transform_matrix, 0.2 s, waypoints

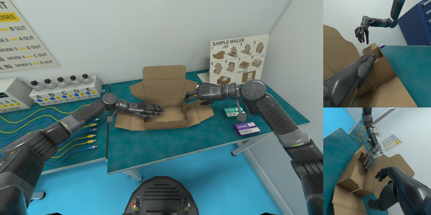R 481 -163 145, 38 26 -89, 8 95 31, 64, tips 15 8 124, 24 88 125, 6 86 125, -10 40 66, -21 39 60. L 462 75 8, -12 -47 -88, -7 89 -46, 29, tips 51 -105 74, 27 -144 97, 4 -154 102, -18 -145 98, -40 -121 87. Base. Head 0 47. Camera 114 -1 570, 61 0 -79, 0 -100 0
right matrix: -0.919 0.082 0.385 0.481 0.192 0.947 0.258 -0.163 -0.343 0.312 -0.886 0.145; gripper: 0.064; thumb: 0.015 0.008 0.124; index: 0.024 0.088 0.125; middle: 0.006 0.086 0.125; ring: -0.010 0.040 0.066; little: -0.021 0.039 0.060
left matrix: -0.990 -0.073 -0.120 0.462 -0.009 0.885 -0.465 0.075 0.141 -0.459 -0.877 0.008; gripper: 0.029; thumb: 0.051 -0.105 0.074; index: 0.027 -0.144 0.097; middle: 0.004 -0.154 0.102; ring: -0.018 -0.145 0.098; little: -0.040 -0.121 0.087
base: 0.000 0.000 0.000
head: -0.001 0.820

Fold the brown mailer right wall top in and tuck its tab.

right matrix: -0.940 0.135 0.314 0.478 0.232 0.926 0.297 -0.211 -0.250 0.352 -0.902 0.148; gripper: 0.058; thumb: 0.015 0.014 0.124; index: 0.024 0.086 0.125; middle: 0.007 0.085 0.125; little: -0.021 0.039 0.059
left matrix: -0.988 -0.078 -0.130 0.460 -0.009 0.885 -0.465 0.075 0.152 -0.459 -0.875 0.002; gripper: 0.028; thumb: 0.050 -0.106 0.075; middle: 0.004 -0.153 0.102; ring: -0.018 -0.145 0.097; little: -0.041 -0.124 0.082
